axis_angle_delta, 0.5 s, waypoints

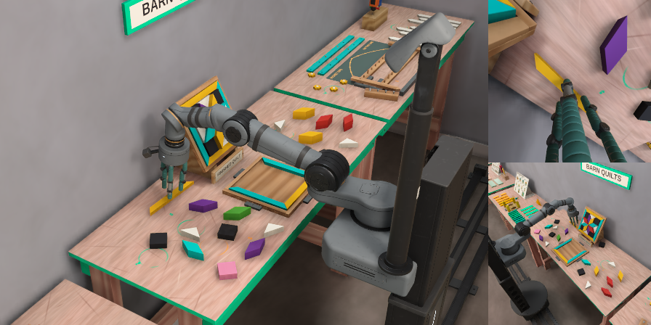R 770 47 44, 14 -1 -99, -99 6 -14, 50. Base. Camera -412 1478 1377, 44 -71 -55, -85 -53 0

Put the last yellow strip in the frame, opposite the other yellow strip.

position: -0.1 0.1 -2.3; rotation: 0.82 0.57 -0.05 0.5; gripper: 3.1
base: 0.0 0.0 0.0
